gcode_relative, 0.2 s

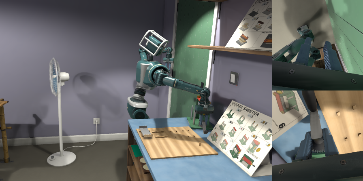R 220 -701 102, 5 -2 -100, -98 19 -5, 22. L 329 357 319, 0 0 -100, 86 -52 -1, 27. Base. Camera -511 -1954 630, 20 95 -23, 98 -20 4

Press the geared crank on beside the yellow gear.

T1 G91 G1 X11.9 Y18.2 Z2.6 A8.5 B-1.0 C-1.3 S8.6
